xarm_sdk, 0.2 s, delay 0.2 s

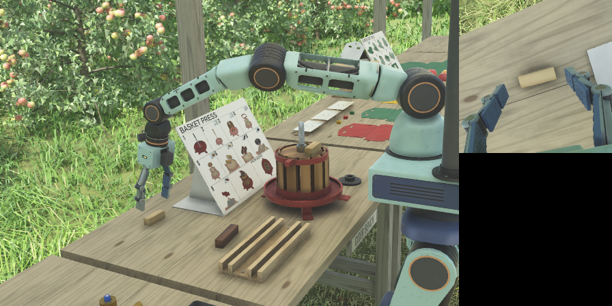R 745 159 875, 21 -1 -98, -9 -100 0, 95. Base. Camera -276 1368 1509, 50 -81 -31, -86 -51 -6
arm.set_servo_cartesian([744.7, 159.4, 875.3, -179.7, -12.1, -5.3])
arm.set_gripper_position(587)
base.move(0.0, 0.0, 0.0)

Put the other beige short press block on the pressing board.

arm.set_servo_cartesian([746.3, 157.6, 844.3, -179.7, -12.1, -4.5])
arm.set_gripper_position(584)
base.move(0.0, -0.1, 0.0)
